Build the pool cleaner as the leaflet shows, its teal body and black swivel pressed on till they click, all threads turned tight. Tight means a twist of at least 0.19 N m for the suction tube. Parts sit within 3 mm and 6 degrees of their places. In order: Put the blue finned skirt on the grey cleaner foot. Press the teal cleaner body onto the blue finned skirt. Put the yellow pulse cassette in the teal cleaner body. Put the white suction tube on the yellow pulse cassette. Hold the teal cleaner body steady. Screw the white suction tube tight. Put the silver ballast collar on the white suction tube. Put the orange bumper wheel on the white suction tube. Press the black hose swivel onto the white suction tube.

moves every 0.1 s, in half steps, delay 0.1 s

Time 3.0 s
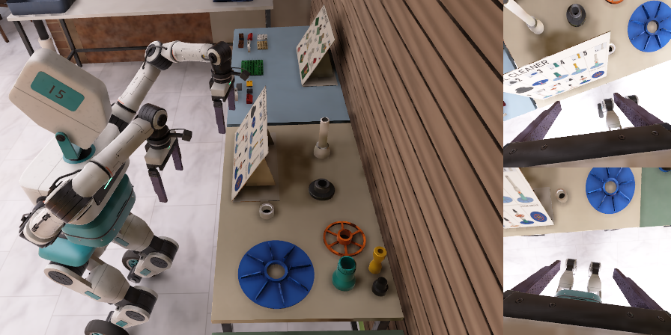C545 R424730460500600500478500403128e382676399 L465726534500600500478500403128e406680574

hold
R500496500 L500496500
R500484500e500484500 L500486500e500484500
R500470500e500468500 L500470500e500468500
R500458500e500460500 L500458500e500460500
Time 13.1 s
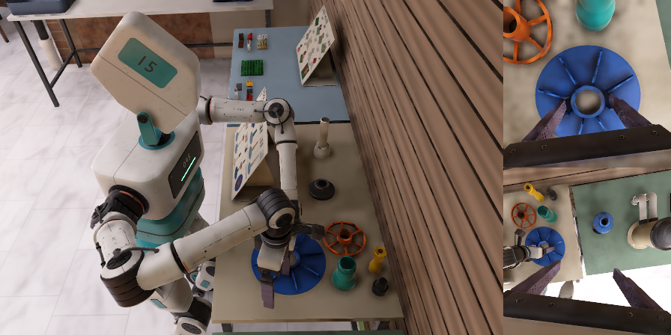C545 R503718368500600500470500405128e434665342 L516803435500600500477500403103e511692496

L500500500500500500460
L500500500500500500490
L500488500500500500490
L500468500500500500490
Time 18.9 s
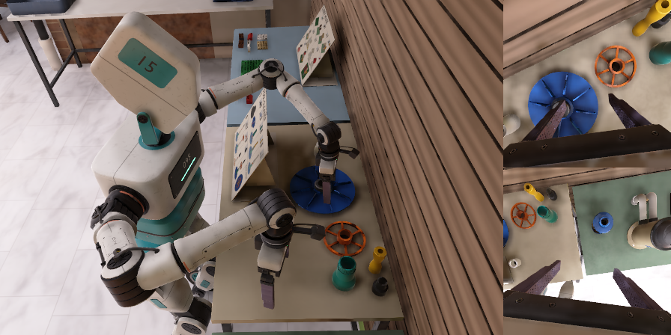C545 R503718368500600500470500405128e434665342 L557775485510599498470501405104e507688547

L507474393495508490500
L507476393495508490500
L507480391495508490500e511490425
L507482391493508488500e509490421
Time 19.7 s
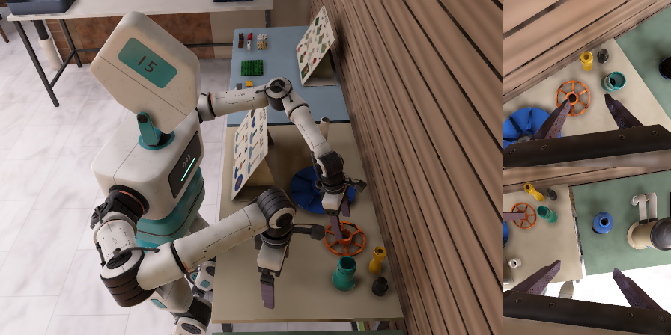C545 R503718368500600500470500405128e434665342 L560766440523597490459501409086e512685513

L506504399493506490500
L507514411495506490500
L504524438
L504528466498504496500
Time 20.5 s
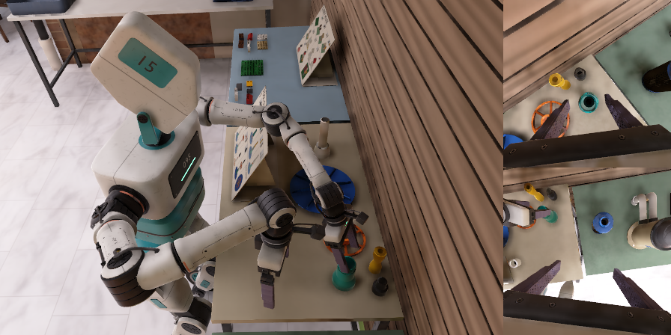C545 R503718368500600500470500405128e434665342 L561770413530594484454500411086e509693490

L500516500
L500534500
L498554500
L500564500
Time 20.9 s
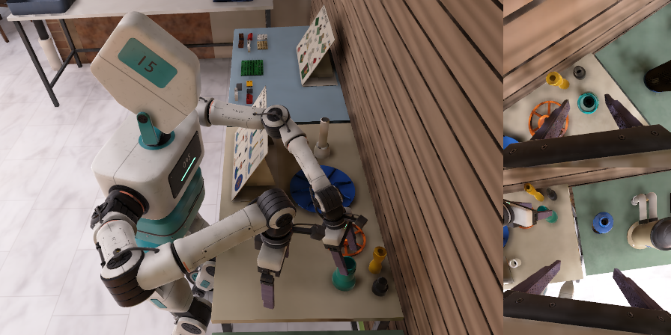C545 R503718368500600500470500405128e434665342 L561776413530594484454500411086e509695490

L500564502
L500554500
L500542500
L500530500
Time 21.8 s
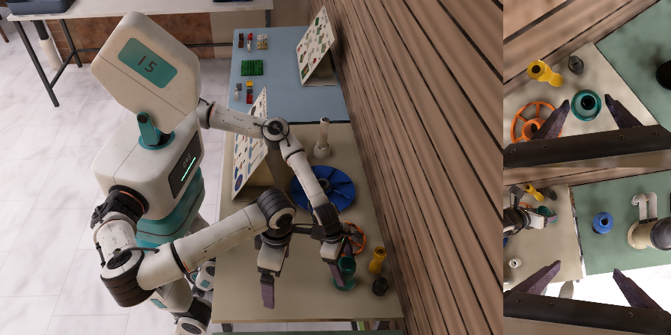C545 R503718368500600500470500405128e434665342 L561792413530594484454500411086e508705488

L500500500500500500460
hold
L500500500500500500460
L500500500500500500460
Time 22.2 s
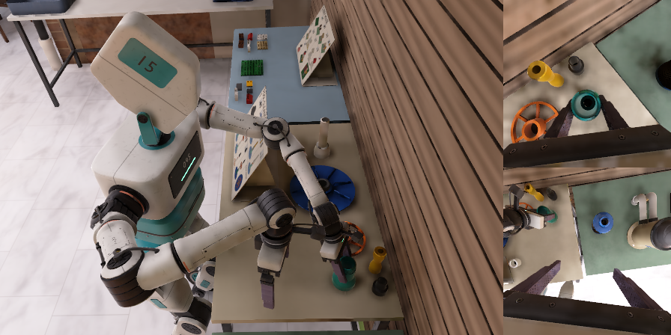C545 R503718368500600500470500405128e434665342 L561792413530594484454500411057e508705488

L500498500500500500490
L500484504500498500490
L501466510498494500490
L500452534498486500500
L500450562500478500500e515442555
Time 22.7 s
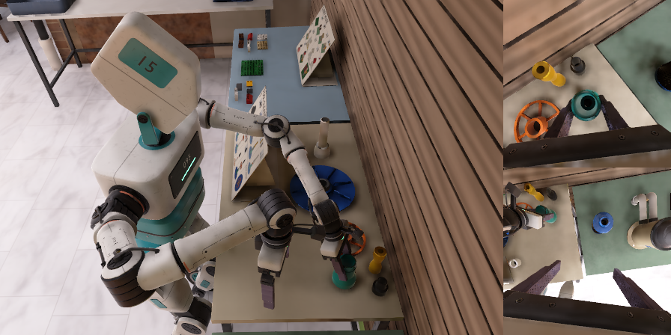C545 R503718368500600500470500405128e434665342 L561788414531594485455500411057e509702489

L499456582500472500500
L500462592502468502500
L500468598502466502500
L498472600500466502500
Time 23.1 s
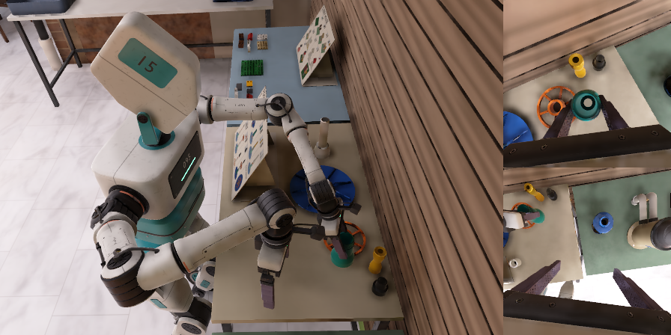C545 R503718368500600500470500405128e434665342 L561779431534594491474500403057e512691503

L498476600500466500500
L498478600502468500500
L498482592502470502500
L499484582500474502500e491478553
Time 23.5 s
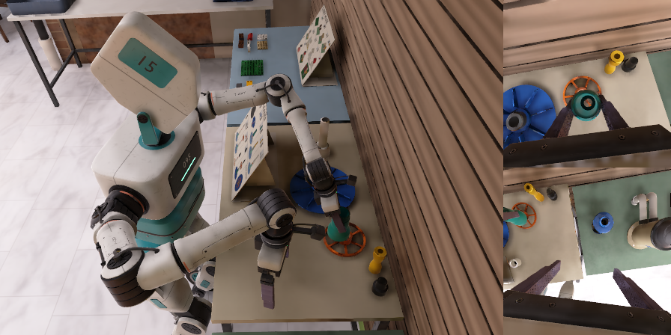C545 R503718368500600500470500405128e434665342 L561773453535594499499500400057e512684519

L500488564500480500500
L499490544502488500500
L497496524502494502500
hold
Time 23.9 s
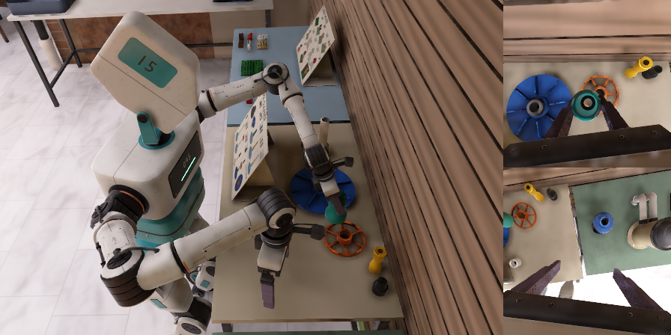C545 R503718368500600500470500405128e434665342 L560771467534594505514500401057e510680529

L500498500
hold
hold
hold
B500500505
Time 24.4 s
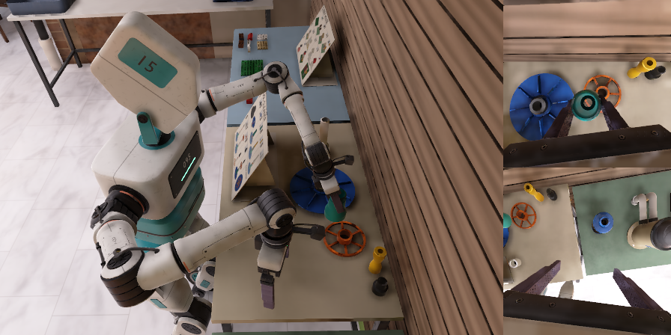C545 R503718368500600500470500405128e434665342 L560770468533594505515500401057e510680529

B502500519
L500500502 B504500537
R504500504 B505500550
L500500504 B506500553
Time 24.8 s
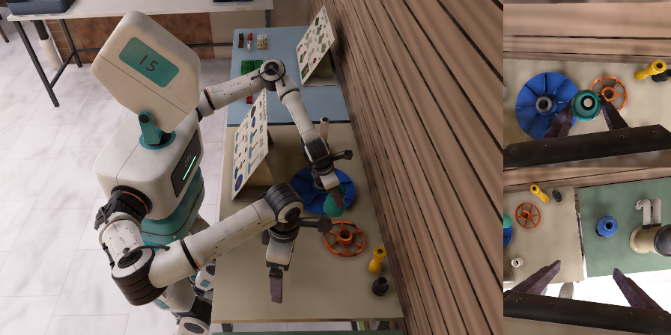C545 R509718373500600500476500403128e442665343 L560770477533594507521500402057e507680535

B505500545
L500498498 B503500529
hold
R497500496 L499498496
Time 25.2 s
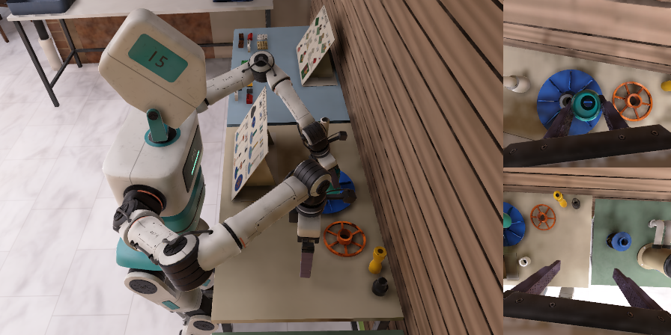C545 R522718388500600500489500401128e460665349 L559771497532594511534500406057e498680548

hold
hold
hold
R519498507499500496500 L495498520500494500500
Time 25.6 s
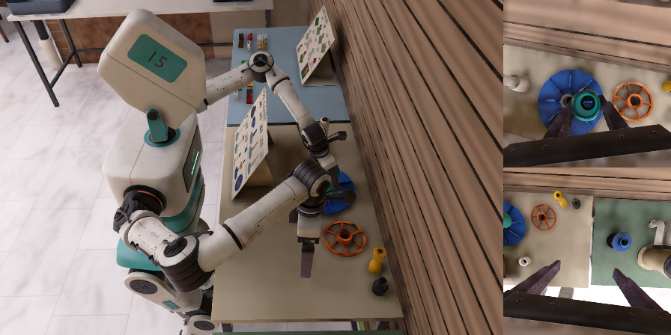C545 R522718387500600500489500401128e459665348 L559770497532594512534500406057e499680547

R541502513499498490500 L491500539500488500500
R561520524498496484500 L488514561500480500500
R576540534497496477500 L486528573500476500500
R583554541498496471500 L488528561500478500500
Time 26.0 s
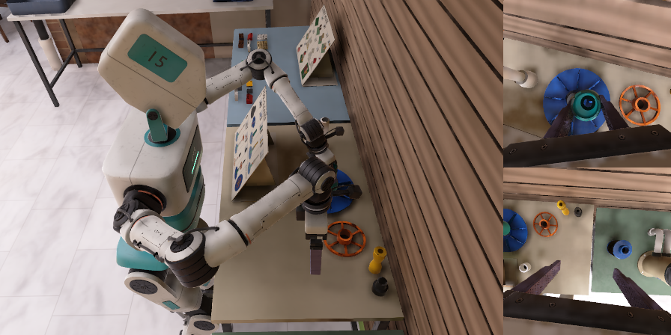C545 R530720390507600499491500400128e463666351 L558772505531594514542500409057e497680552

R583560543498496469500e526518516 L490520543502486500500
R583564543498496467500e524518515 L495510524502492500500e496516516
R581566545498494466460e526524516 Le498520512
R581568545500494466460e528528516
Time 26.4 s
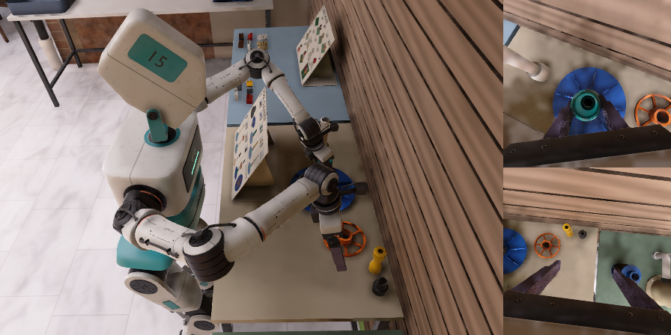C545 R546731398525597498493499400128e470670356 L556776515529594518552500415057e495683558

R581568543500494466460
R579568545500494466500
R577568546500494466460 L500500500
R577566544500496466463
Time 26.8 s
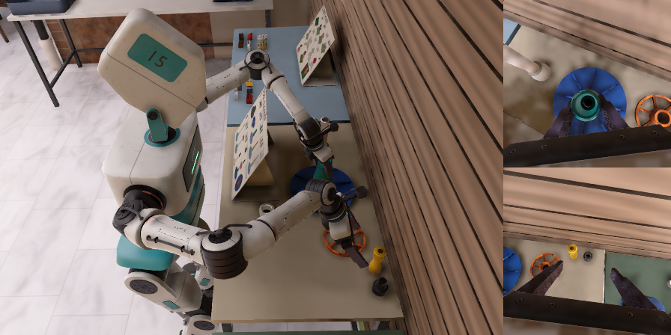C545 R566748409551586499498500400105e477677361 L556777515529594518553500415057e495685558

R575566544500496468500
R569564543500494470500
R561558540501494474500
R548546531503496480500
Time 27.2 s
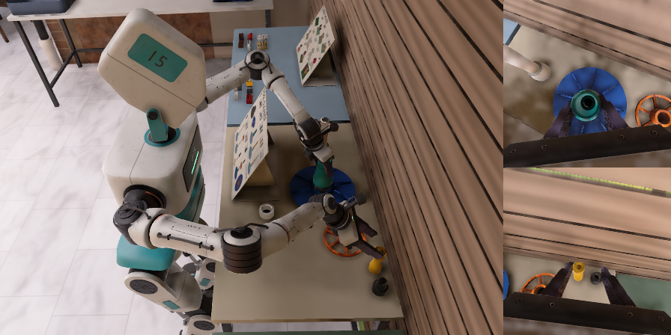C545 R581760418567574500501500400068e485688370 L556777515529594518553500415057e495685558

R534532521502498486500
R517516510
R506504503501500496500
hold
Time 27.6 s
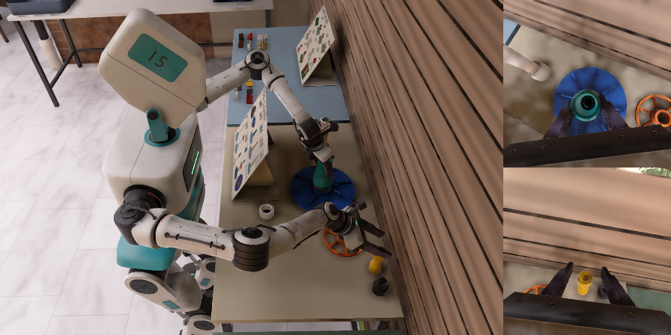C545 R590770424576565503503500400068e488696375 L556777515529594518553500415057e495685558

hold
hold
hold
L500510500
L500520500
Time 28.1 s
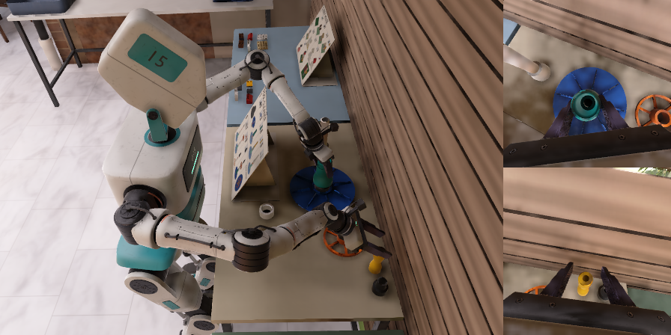C545 R591770424577564503503500400068e488696375 L556777515529594518553500415057e495685558

L500524500
L502520500
L500518500
L498520500
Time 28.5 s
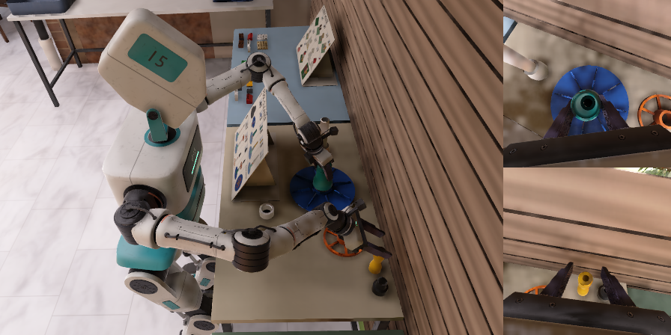C545 R591770424577564503503500400068e488696375 L556781515529594518553500415057e496687558

L498522502
L497520504500500502500
L495528505
L493534507
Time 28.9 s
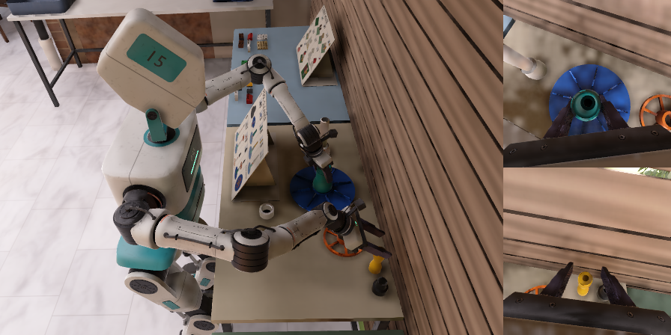C545 R590769424577564503503500400068e488696375 L556784515529594518553500415057e496688557

L493536507499500504500
L495534507
L497524506
L497512504500500502500
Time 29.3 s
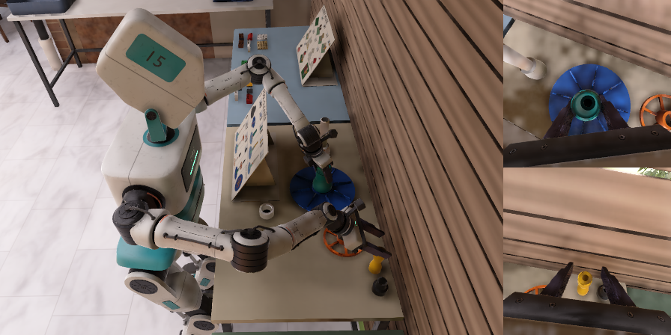C545 R590769424577564503503500400068e488697375 L556784515529594518553500415057e496689557

L500500502
L500490500
L500488500500500500500
hold
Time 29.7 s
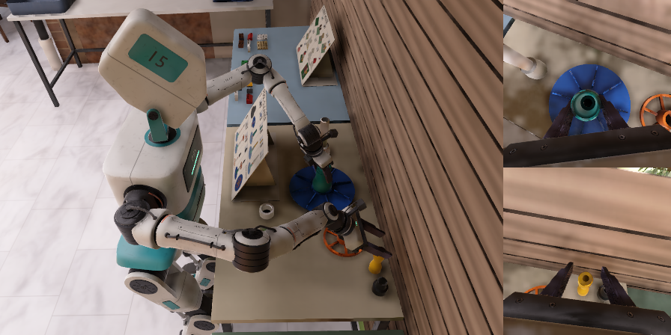C545 R591770424577564503503500400068e488697375 L555784515528594518553501415057e496688558

hold
hold
R498512498 L500498500
R498526498 L500502500
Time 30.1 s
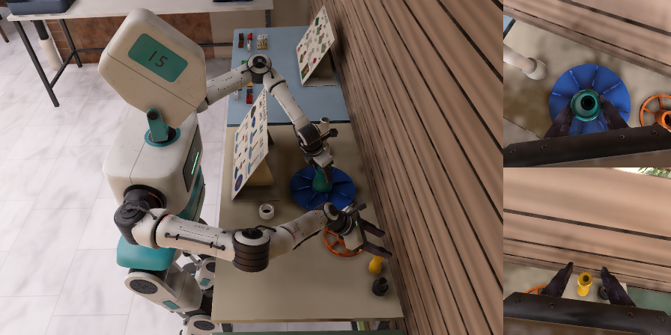C545 R591770424577564503503500400068e488696375 L556783515529594518553500415057e496688558

R498534498 L500504500
R498534500
R500530500
R500524502
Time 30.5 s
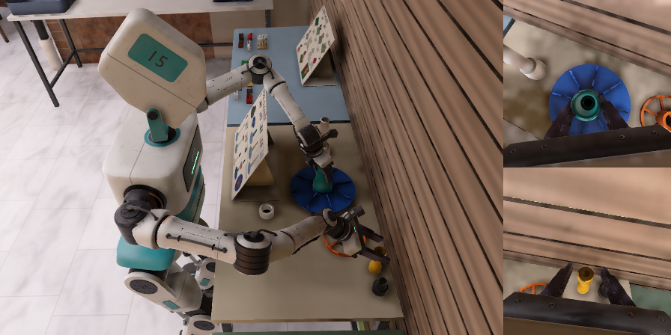C545 R590777424577564503503500400068e489701376 L556784515529594518553500415057e496689558

R498512500
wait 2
R500500500
R500500500500500500460 L498498500500500500529
R500500500500500500460
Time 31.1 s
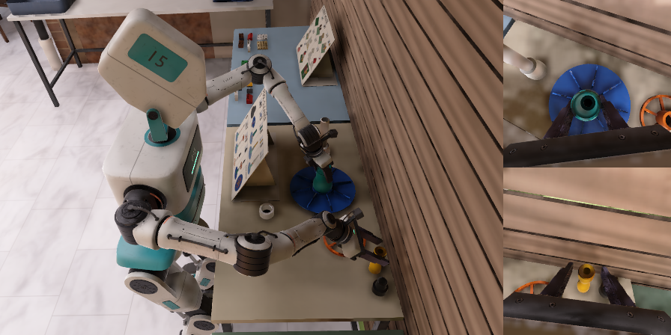C545 R590779424577564503503500400068e489703376 L556784515529594518553500415057e496689558

R500500500500500500460
hold
R500500500500500500460 L500502500
R500500500500500500490
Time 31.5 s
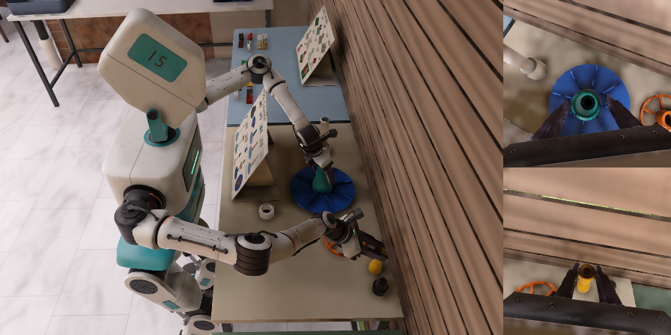C545 R590779424577564503503500400038e489703376 L556784515529594518553500415086e496688558

R500498502500500500490 L500498500
R497480506500498500490 L505482505
R496458514500494500500 L515464510
R487444537500488500500 L525442521498496502500
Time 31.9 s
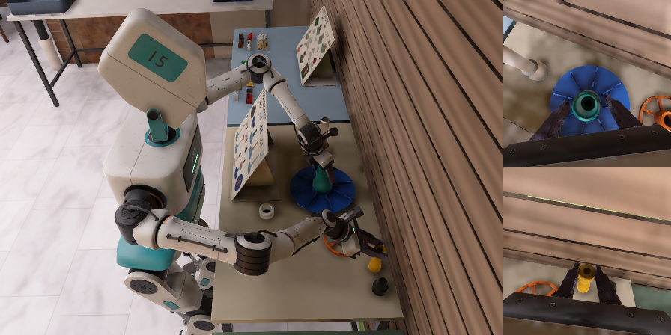C545 R590776424577564503504500400038e489702376 L557781516529594518553500415086e496688558

R477440566500484500500 L532428532497492506500
R471442585500480500500 L534422545495486509500
R467446597500476500500 L531422555492480511478
R467452601500474500500e504462529 L524426564491476511500
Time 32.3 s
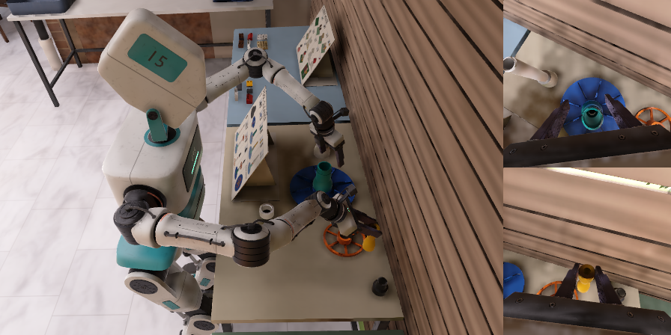C545 R585764440575564514518500402038e489693377 L564765524523596517560500420086e493683560

R465456600500474500500 L516434575488476513500
R462460602500474500500 L507448586488474513500
R464462604500474500500 L498464593489474511500e487494519
R464462604500474500500 L489476597489474511500
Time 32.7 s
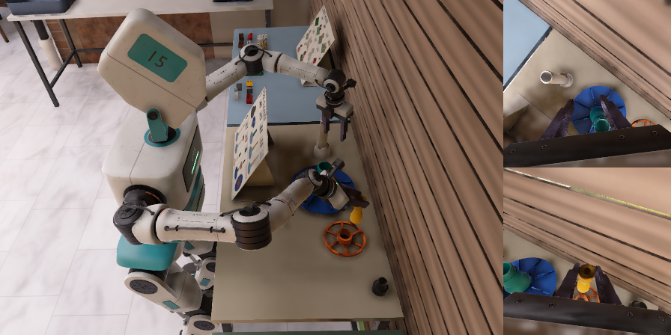C545 R577754462571564528537500407038e489686383 L566752541511599511574500433064e491681563

R462464602500474500500 L483484601489474511500
R462464602500474500500 L482496594489478509500
R462466602500474500500 L485504585491480507500
R462468602502476500500 L490512563493484505500
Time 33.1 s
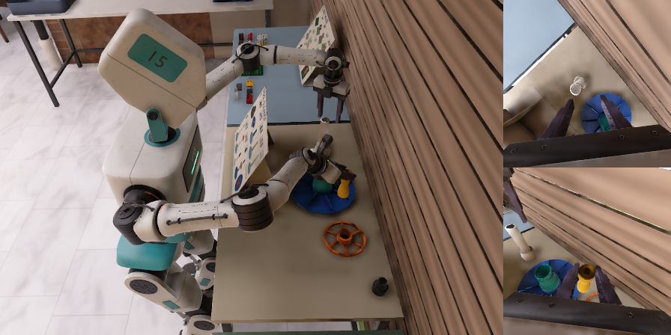C545 R568746485564565541555500416038e490682393 L563749562502600503585500447064e487683569

R460470602502476500500 L495518538496490503500
R463474598500478498500 L498514518
R466480590500480498500
R473492569502486500500
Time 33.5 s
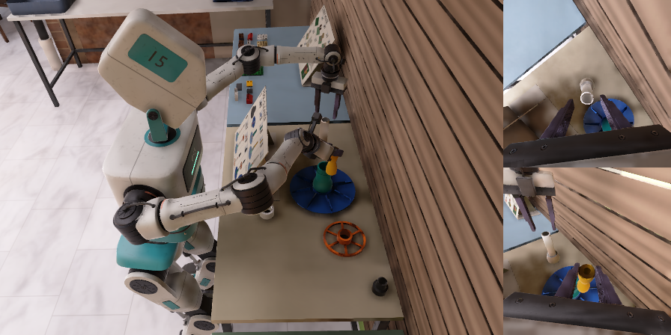C545 R560740508556564552568499427038e490681405 L562752570500600500588500453064e487685570

R484502544502490500500
R493504521
hold
R500500500
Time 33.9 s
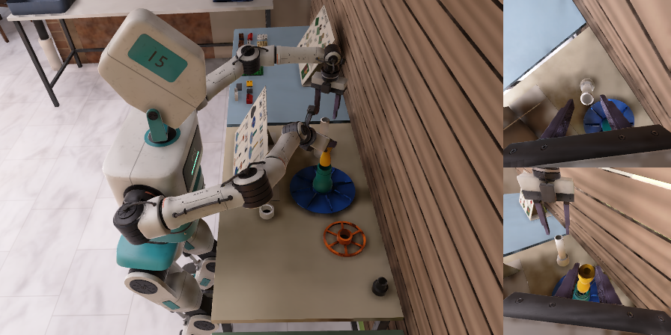C545 R557740516552564556573500432038e490683411 L562752570500600500588500453064e487685570

hold
hold
R500514498
R498528498
R498532500
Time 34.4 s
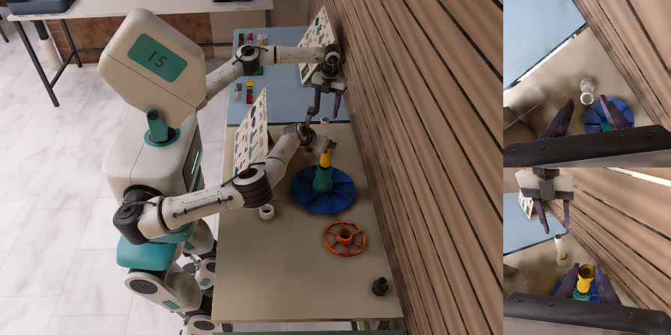C545 R557743516553564556573500431038e490684411 L562752570500600500588500453064e487685570

R500530500
R500544500
R500560500
R500568500
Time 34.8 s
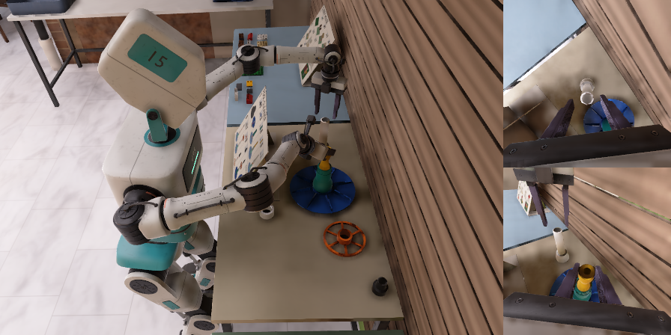C545 R557752516552564556573500431038e491688412 L562752570500600500588500453064e487685570

R500570500
R500558500
R500540500
R498520500
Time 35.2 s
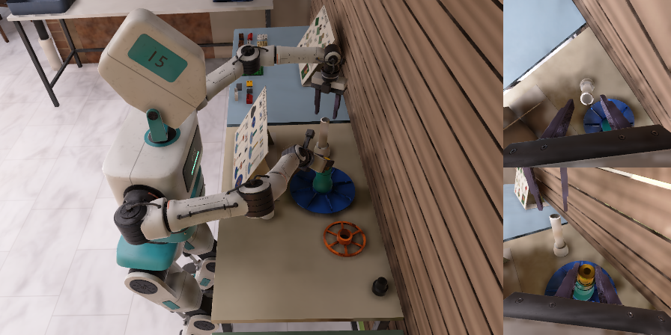C545 R557765516553564556573500431038e492696414 L562752570500600500588500453064e487685570

hold
hold
hold
L500518500
L498538500
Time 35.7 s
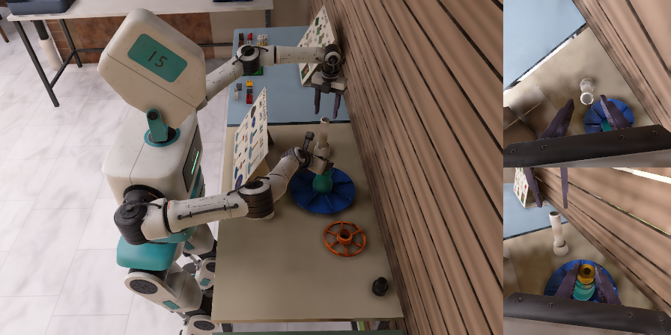C545 R557767516553564556573500431038e492698414 L562752570500600500588500453064e487685570

L500558500
L500570500
L500570500
L500560500
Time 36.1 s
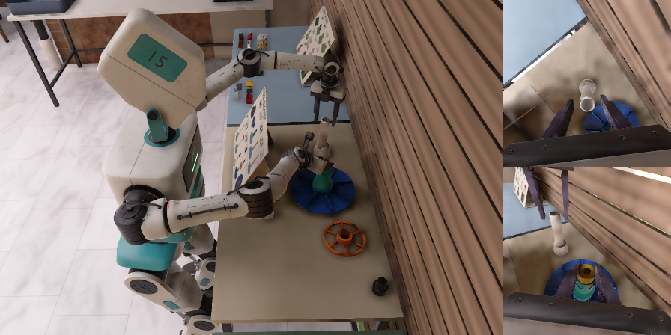C545 R557767516553564556573500431038e492698414 L562764570499600500588501453064e487690571

L500546500
L500532500
L500516500
hold
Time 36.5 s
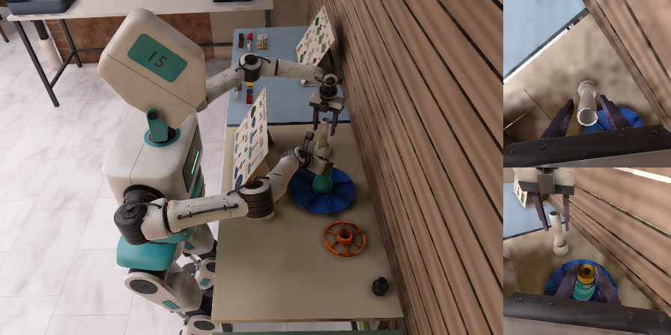C545 R557767516553564556573500431038e492698414 L561775570499600500588501453064e488695571

hold
R500502500500500500530 L500500500500500500460
L500500500500500500460
L500500500500500500460
hold
L500500500500500500460
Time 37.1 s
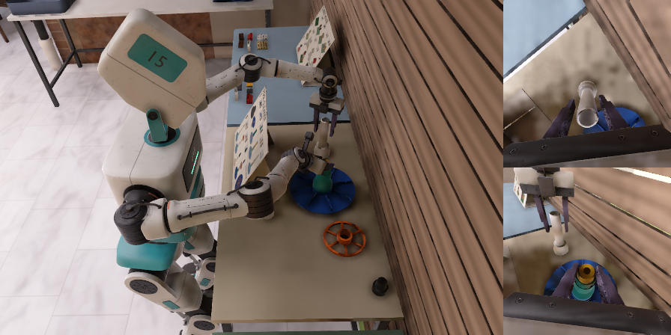C545 R556767516553564556573500431055e492698414 L562775570500600500588500453048e488695571

L500500500500500500490
R500498498 L500496500500500500490
R493492491 L500480498500496500490
R484488482 L501460494500490500500e496478499
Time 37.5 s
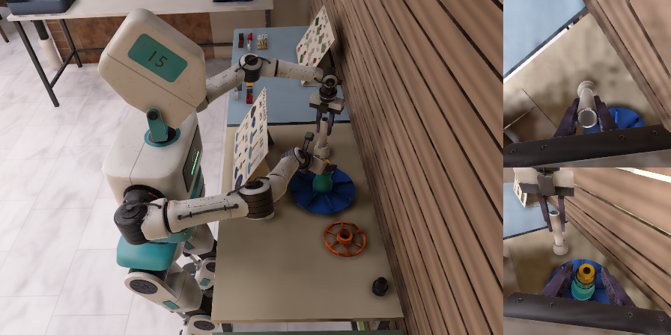C545 R556767516553564556573500431068e492698414 L561775570500600500588501453036e488695571

R475502473502500498500 L499444480500480500500e492466499
R470526470505500495517 L495434463500472500500
R484554484507500493500 L494434453500468500500
R503570504509500493500 L493438447500466500500
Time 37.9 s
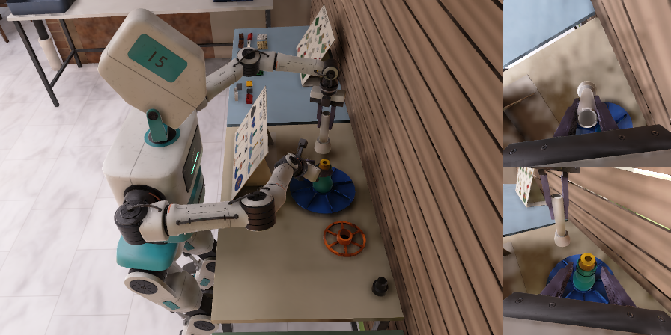C545 R551770510554561557573500431068e493699406 L561762564500600500595500469036e487689571

R519568521509500493500 L493444445500464500500
R524554529507500493500 L493446443498464500500
R525538527505500493500 L493448443498464502500
R519522523505500495500 L493452443500464502500
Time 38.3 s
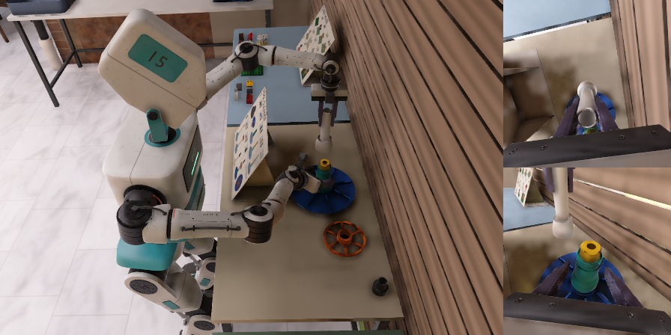C545 R555783514557556560573500431085e491716408 L560751553500600500600500492036e486682570

R513508512 L494454441500464500500
L492454440500464500500
R500500500 L492454440500464500500e505468474
L492456438500464500500
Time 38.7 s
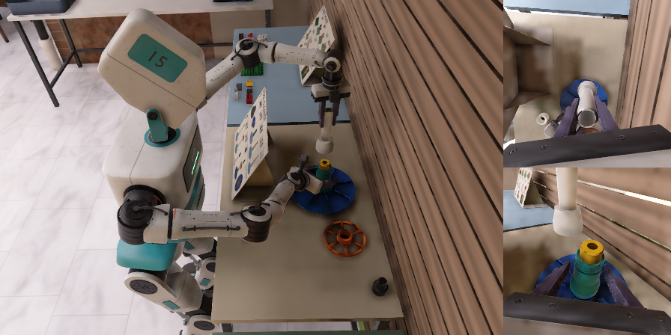C545 R557785517558553562573500431085e490721412 L558739539500600500597500524036e488677565

L492456434498464500500
L493460430498466500500
L491470430500468500500
L493482432500470500500
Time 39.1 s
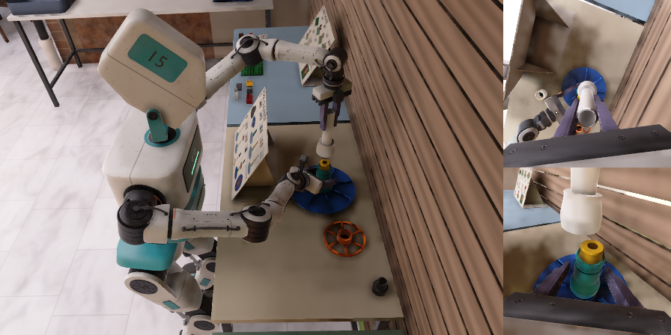C545 R557786517558553562573500431085e490721412 L556731524500600500587500549036e489671559

L494504451500476500500
L497520475500484500500
L499518492498492500500
L500506498
